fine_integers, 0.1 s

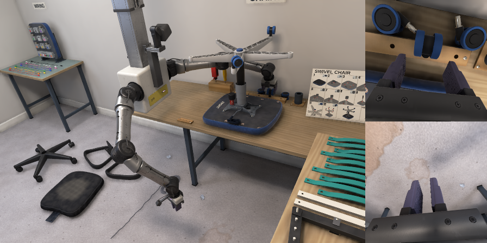R 436 -436 395, -1 0 -100, -94 33 1, 18. L 672 508 737, -2 31 -95, 100 -4 -3, 70. Base. Camera 1198 -1262 1640, -51 68 -52, 84 53 -14
43635,-43586,39458,18131,-25575,-58,1774,67204,50831,73664,-20838,-20008,-2966,6955,0,0,0

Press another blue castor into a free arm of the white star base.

43593,-43494,39417,18132,-25575,-67,1774,67159,52857,72372,-21014,-20224,-2931,5955,-2,-5,3
